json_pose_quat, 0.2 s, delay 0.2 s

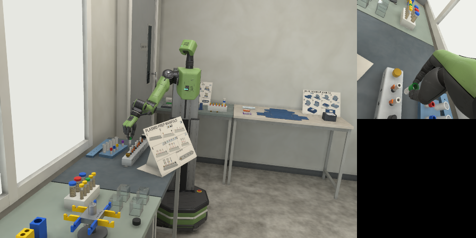R 666 -420 157, -3 -2 -100, 79 -61 -1, 5, tips 15 32 124, 16 59 126, 7 45 63, -10 43 56. Base. Camera 2620 -275 803, -96 8 -25, 7 100 6
{"arm": {"position": [0.666, -0.420, 0.157], "rotation": [0.004, 0.897, 0.443, -0.018], "gripper": 0.005, "thumb": [0.015, 0.032, 0.124], "index": [0.016, 0.059, 0.126], "middle": [0.007, 0.045, 0.063], "ring": [-0.010, 0.043, 0.056]}, "base": [0.000, 0.000, 0.000]}

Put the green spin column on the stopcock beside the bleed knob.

{"arm": {"position": [0.688, -0.409, 0.158], "rotation": [0.007, 0.882, 0.471, -0.014], "gripper": 0.000, "thumb": [0.016, 0.045, 0.120], "index": [0.018, 0.046, 0.121]}}
